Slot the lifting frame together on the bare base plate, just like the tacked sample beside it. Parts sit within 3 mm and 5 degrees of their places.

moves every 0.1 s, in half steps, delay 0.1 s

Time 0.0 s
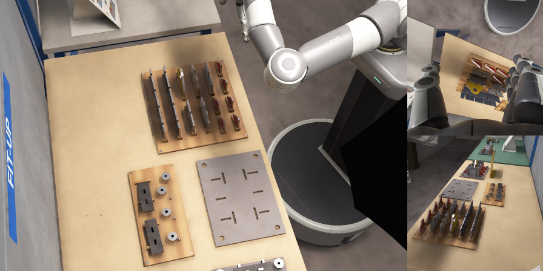C558 R539809561500600500554500416152t500408676i530590678m500590678r470590678e565769470

hold
Ri500503499r500503499
Ri500513494r500513494
Ri500520490r500520490
Ri500528483r500528483
Ri500522485r500522485
Ri500512491r500512491
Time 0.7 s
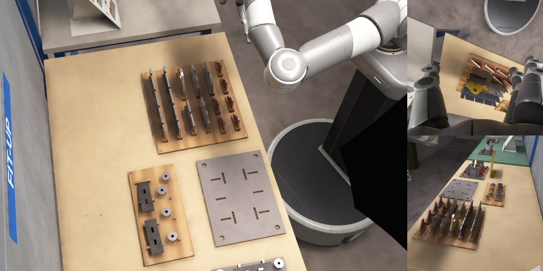C558 R539809561500600500554500416152t500407676i530615665m500590678r470615665e565769470

Ri500506495r500506495
Ri500503497r500503497
hold
Ri500502498r500502498 B500500505
Ri500504496r500504496 B500500519
B500500537
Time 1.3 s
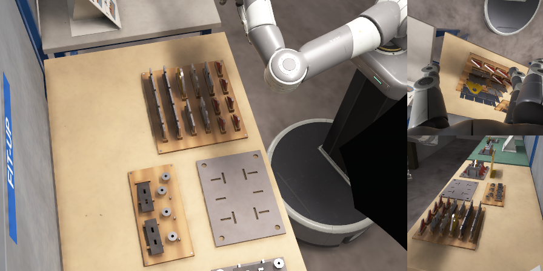C558 R539809559500600500555500417152t500407676i530621660m500590678r470621660e565769469

R499500496 B500500551
B500500559
B500500561
B500500555
B500500543
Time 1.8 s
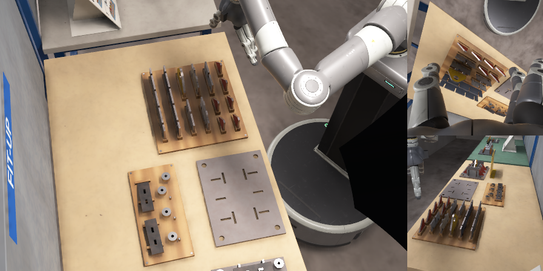C558 R535809533500600500571500430152t500407676i530622660m500590678r470622660e578769452

B500500527
R500500503 B502500511
R501500504 B512500501
B527500499
B541500499
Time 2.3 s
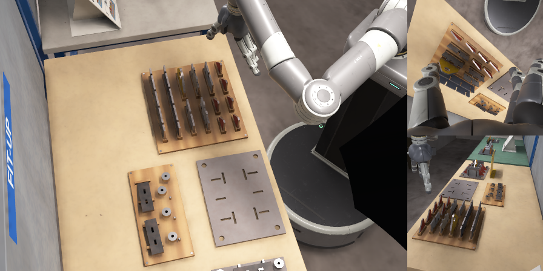C558 R533809523500600500576500434152t500407676i530622660m500590678r470622660e583769443

B549500499
B550500500
B543500500
B531500500
B515500500
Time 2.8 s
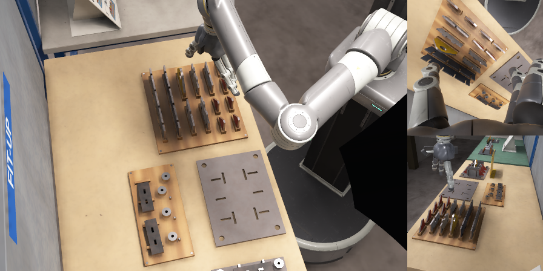C558 R516809503500600500576500434152t500407676i530622660m500590678r470622660e567769425

hold
hold
hold
R498500497
hold
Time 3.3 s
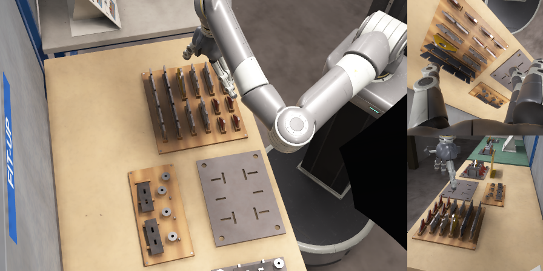C558 R515809502500600500576500435152t500407676i530622660m500590678r470622660e564769422

hold
hold
hold
R500502500
R500514500e500514500
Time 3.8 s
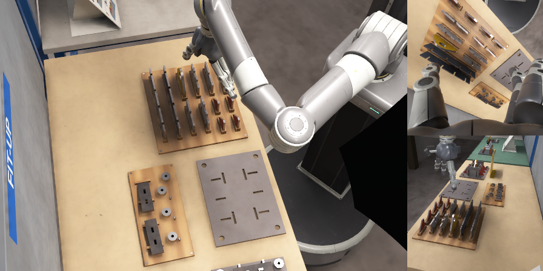C558 R515809502500600500576500435152t500407676i530622660m500590678r470622660e564769422

R500530500e500530500
R500544500e500544500
R500550500e500550500
R500550500e500550500
R500544500e500544500
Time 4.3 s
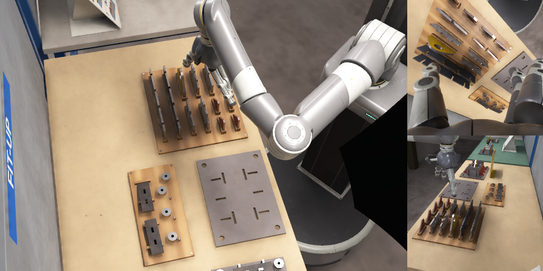C558 R515820502500600500576500434152t500407676i530622660m500590678r470622660e565778422

R500540500e500540500
R500530500e498534501
R500516500e499518498
hold
hold
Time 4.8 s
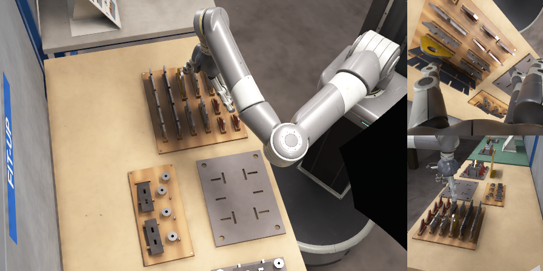C558 R515828502500600500576500434152t500407676i530622660m500590678r470622660e564788422

hold
hold
R500486500t500502500i500503497m500498500r500503497
R500472497500498500500t500511500m500489500
R496468485500490500500t500512500m500488500
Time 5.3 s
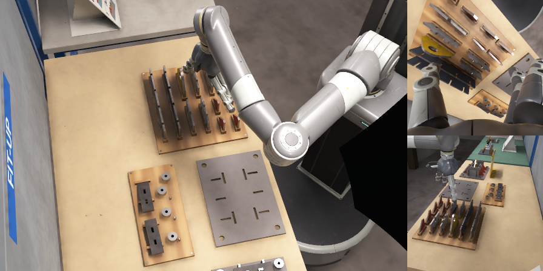C558 R515825502500600500576500435152t500409676i530621660m500589678r470621660e564787422

R489474468500482500500t500511499m500489499
R483486448500470500500t500508499m500490499
R480498433499460498500t500507500m500489500
R475508424499454498500t500506500m500488500
R475512419499452498500t500507500m500488500
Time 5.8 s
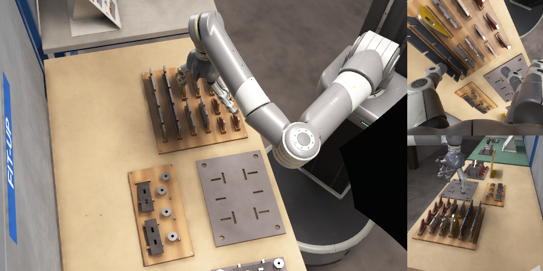C558 R511821489501600500590499457122t500424676i530621660m500569678r470621660e569779417

R475516416499452498500t500507500m500488500
R473516418500452500500t500508500m500488500
R475518419500452500500t500508499m500488500e532510479
R476520421500452500500t500509499m500488500e524508485
R475520419499452498500t500509500m500488500e522504486
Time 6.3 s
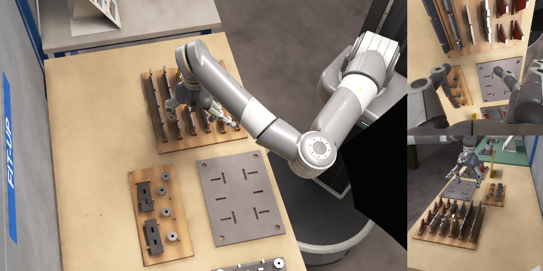C558 R503826466502600501600498503093t500435676i530621660m500551678r470621660e579779410

R473520418499452498500t500510500m500488500
R475520419498454501500t500510500m500488500
R477522420498454501500t500510500m500488500
R476524418500452500500t500511500m500495500
R475524419500452500500t500512500m500495500
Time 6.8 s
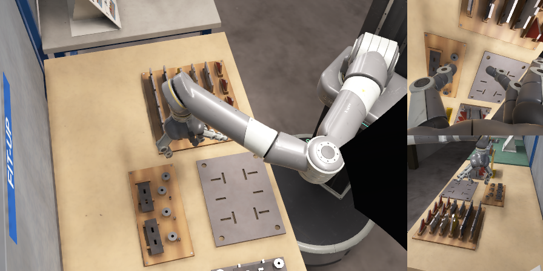C558 R496832444503600502588496548062t500448676i530621660m500533678r470621660e584780406

R473526420500452500500t500512500m500496500e506510498
R475526419500452500500t500512500e503516500
R476528421500452500500t500512500m500498500e497512502
R476530421498454501500t500503499m500495499e497510502
R477530425498456501500t500508498i500501499m500485496r500501499e494512505
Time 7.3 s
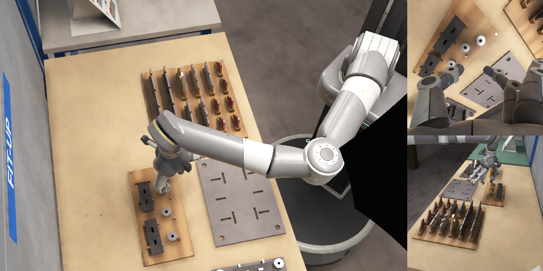C558 R489839421504600504556494582041t500464676i530621660m500529678r470621660e584782406

R479532431498458501500t500502500i500504496m500499500r500504496
R481530444498466501500t500508499i500502498m500493498r500502498
R486530458498476501500t500502501i500505496m500509502r500505496
R491526474500484503500
R496524488500492503500t500499501
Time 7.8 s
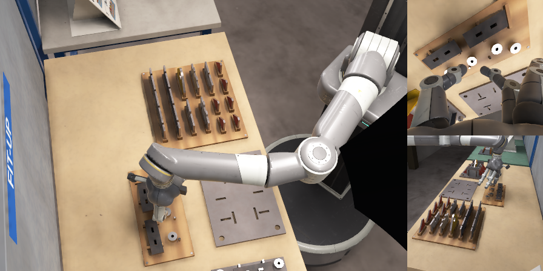C558 R484848405503600506527494596031t500470675i530620661m500524677r470620661e581784409

R498518497i500504496r500504496
R498512501
R498506501
Ri500504496r500504496
Ri500503497r500503497
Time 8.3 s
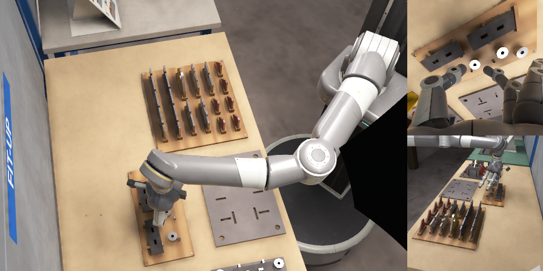C558 R484852404501600505525494597037t500469676i530621660m500529678r470621660e581787409

hold
R501502502
R501510502
R501522502i500503497r500503497
R501526502e500522503
R501524502
R500518500i500503497r500503497
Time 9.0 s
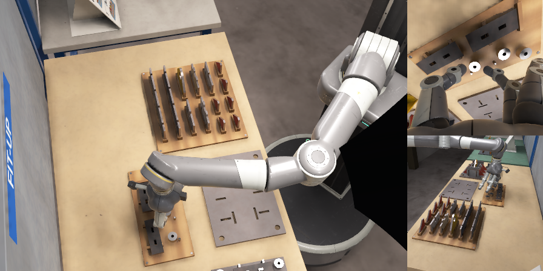C558 R484856404501600505525494597037t500469676i530620661m500529678r470620661e581789409

R500510500
Ri500503497r500503497
R500502500i500503497r500506495
Ri500503497
Ri500503497r500505496
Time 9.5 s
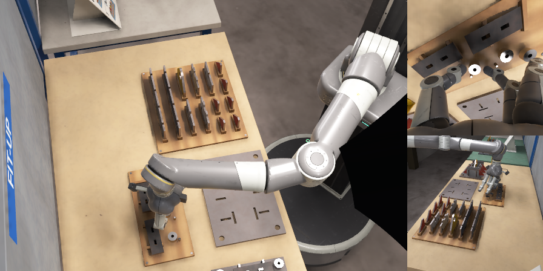C558 R484858404501600505525495597037t500469676i530617663m500529678r470619662e581791409

Rt500504500i500508493m500496500r500503497
Rt500505500
R500502500t500505500m500495500
Rt500505500m500495500
R500502500t500505500m500496500
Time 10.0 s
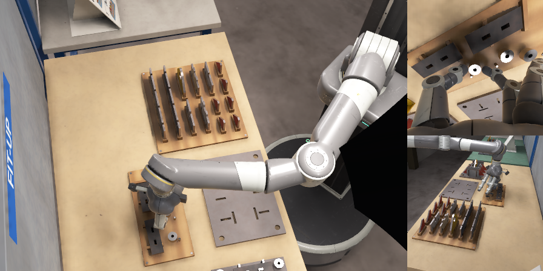C558 R484859404501600505525495597029t500473676i530621660m500525678r470624657e581791409

Rt500501500m500495500
Rt500505498i500503498m500493497r500499501
Rt500514494i500499500m500478491r500494505
Rt500524490i500495504m500466484r500493506
Rt500525489i500492506m500464482r500492506
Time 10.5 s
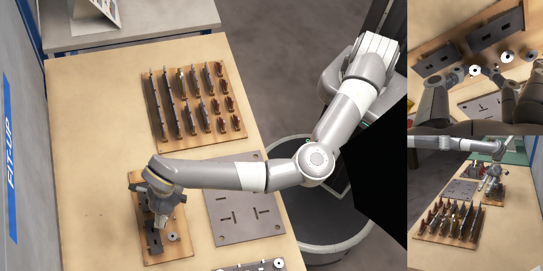C558 R484859404501600505525495597022t500476675i530621660m500521677r470622660e581791409

R500496500i500492506r500492506
R500488500t500519492i500492506m500471487r500492506
R502476499t500514496i500492505m500479492r500492505
R517464492500496500500t500510497i500492505m500484494r500492505
R536456485500488500500i500492505r500492505
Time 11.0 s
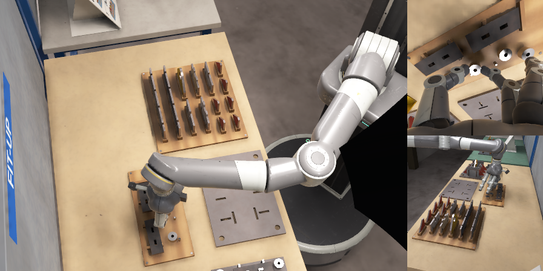C558 R484855404501600505525495597022t500476675i530609669m500521677r470609669e582790409

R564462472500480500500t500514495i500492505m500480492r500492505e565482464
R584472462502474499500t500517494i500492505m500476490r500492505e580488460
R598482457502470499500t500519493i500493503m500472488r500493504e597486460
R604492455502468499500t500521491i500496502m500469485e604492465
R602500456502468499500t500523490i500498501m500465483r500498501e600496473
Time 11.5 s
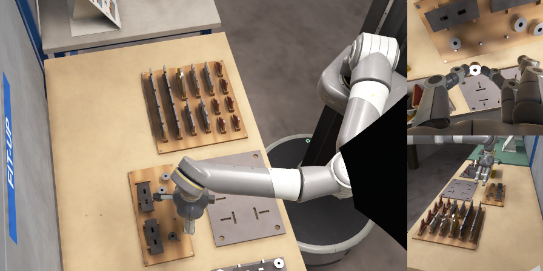C558 R505848395499600505502495600021t500477675i530597675m500521677r470598675e601785399

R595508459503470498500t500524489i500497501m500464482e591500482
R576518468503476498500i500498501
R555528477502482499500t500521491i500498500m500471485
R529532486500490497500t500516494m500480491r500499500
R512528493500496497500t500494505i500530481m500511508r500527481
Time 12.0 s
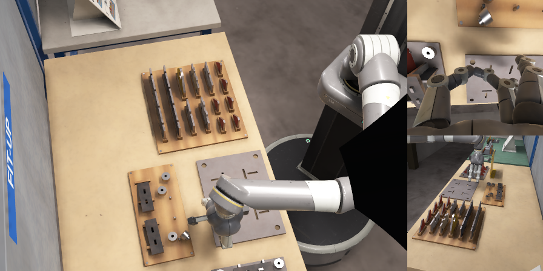C558 R526852386498600505480494598000t500487672i530594676m500504671r470597676e624786395

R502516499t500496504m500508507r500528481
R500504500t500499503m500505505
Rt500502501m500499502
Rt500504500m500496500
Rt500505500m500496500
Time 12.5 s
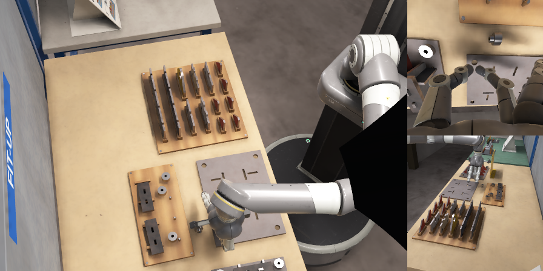C558 R526855386499600506479494598002t500485676i530624658m500510678r470624657e625788395

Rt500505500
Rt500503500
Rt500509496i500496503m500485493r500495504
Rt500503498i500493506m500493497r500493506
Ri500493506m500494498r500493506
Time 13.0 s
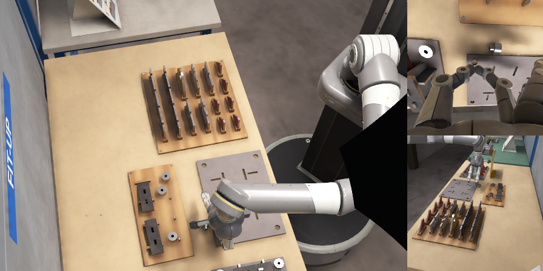C558 R526855386499600506479494598000t500489676i530622659m500507678r470622659e625788395

Ri500492506r500492506
Rt500502499m500495498
R500498500i500497502m500496498
R500492500494500499500t500496499i500503498m500504499r500502498
R500486503492504499500t500486500i500508494m500516500r500508494
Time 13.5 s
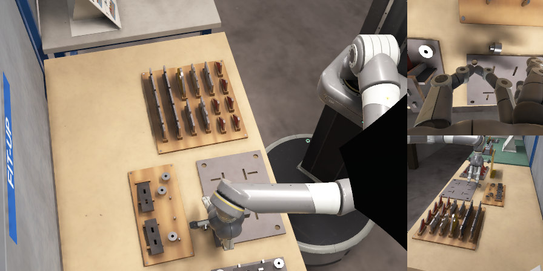C558 R526855386499600505479495598000t500487676i530613666m500507678r470613666e625788395

R498484504493516500500t500481500i500510492m500523500r500511491
R497484502494532499500t500483501i500508493r500509493
R494484505497546500500
R490486510500556500500t500496500m500504500e490516503
R487488512500560500500m500501500e485520504
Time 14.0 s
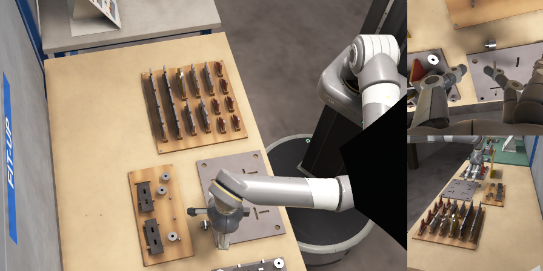C558 R525850386500600500507500600038t500469676i530624657m500530678r470625657e624786395

R485490514500562500500e481520504
R484492515500564500500e479522506
R484494515499564498500e478524507
R482494516499564498500
R482496516500564500500
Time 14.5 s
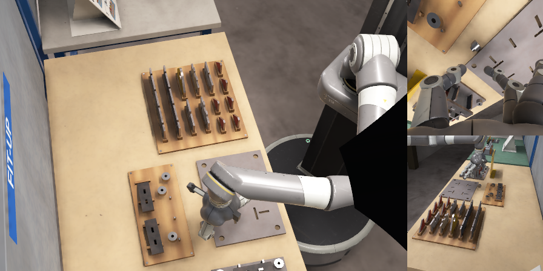C558 R521848390500600500564500577039t500468676i530625657m500530678r470625657e619792396

R481498514500562500500
R482502513500560500500
R485500514499552498500e479522508
R488502511495544496500
R490502510481536492500
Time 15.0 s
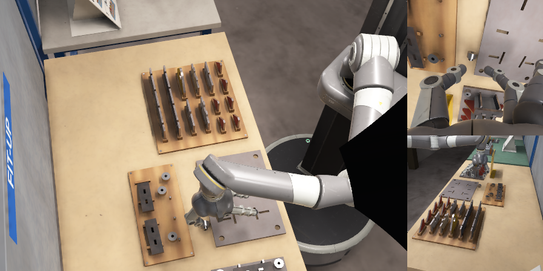C558 R516847394501600499595500531039t500468676i530625657m500530678r470625657e613798398

R491502512469530486500
R490504513464522485500
R490506513462512486500
R490508513456502485500
R491512514451498484500e438452514
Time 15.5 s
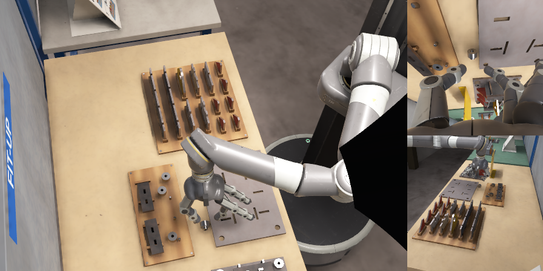C558 R514849396511594468599492511039t500468676i530625657m500530678r470625657e605794399

R491514512455496486500e436444518
R493514508463494490500e440436520
R498510504472496493500
R500508503484498495500
R500508500493498498500
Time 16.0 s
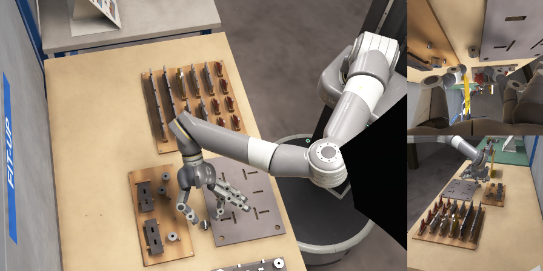C558 R513852398521576438598488518039t500468676i530625657m500530678r470625657e588779404

R502506499
R501504502500500500500
hold
hold
hold
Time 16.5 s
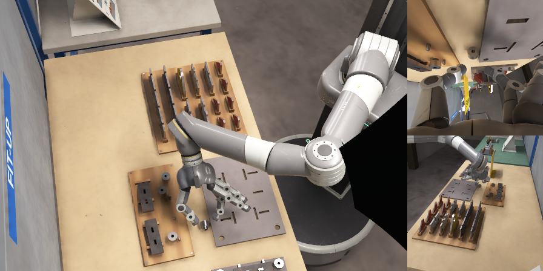C558 R513853398522574437597487519039t500468676i530625657m500530678r470625657e587779405

R500510500
R498522501
R498532501500498500500
R498536501
R500530500
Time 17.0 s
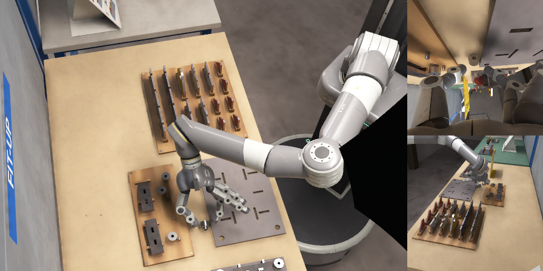C558 R513858398523574437597487520039t500468676i530625657m500530678r470625657e586782406

R500520500
R500512500
R500510500
hold
hold
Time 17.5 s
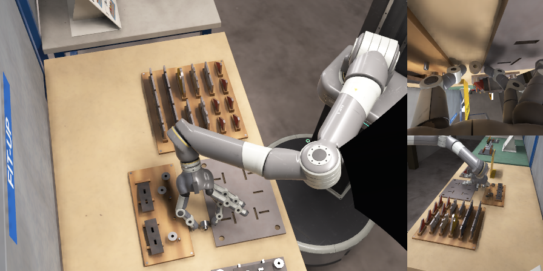C558 R512862398523574437597487520039t500468676i530625657m500531678r470625657e585786406

Re502494499
Rm500499501e491468502
Re488454504
Re485448506
Re484442509
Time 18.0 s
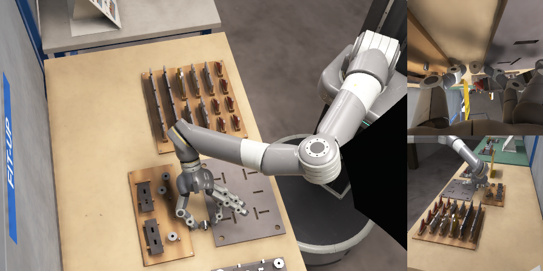C558 R512862398523574437597487520039t500468676i530625657m500530678r470625657e583780407

Re484444512
Re485446514
Re480452517
Re480452520
Rm500499500e480452523
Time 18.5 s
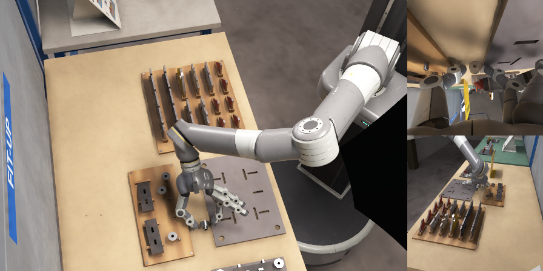C558 R512862398523574437597487520039t500468676i530625657m500530678r470625657e578765411

Re479452526
Re479454528
Re478456531
Rt500502500m500498501e478456534
R500504500502500496500t500505500m500490500e479472528
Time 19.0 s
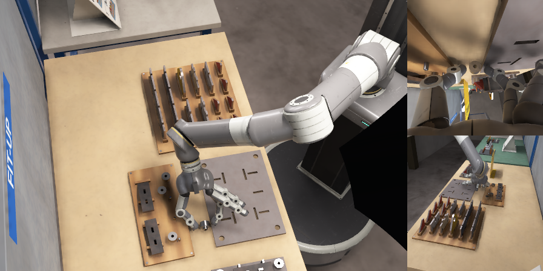C558 R512862398523574437597487520039t500468676i530625657m500530678r470625657e572751419

R500502500503500490500m500489500e481490522
Rt500505500m500494500
Rt500505500m500495500
Rt500505500
Rt500501499m500497499
